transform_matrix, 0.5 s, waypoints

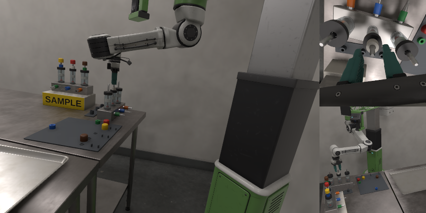R 765 161 216, 0 0 -100, -96 27 0, 37. Base. Camera -314 545 373, 79 -56 -24, -55 -83 12
matrix: -0.268 -0.963 0.003 0.765 -0.963 0.268 0.000 0.161 -0.001 -0.003 -1.000 0.216; gripper: 0.037
base: 0.000 0.000 0.000

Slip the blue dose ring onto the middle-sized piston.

matrix: -0.269 -0.963 0.002 0.753 -0.963 0.269 0.000 0.205 -0.001 -0.002 -1.000 0.252
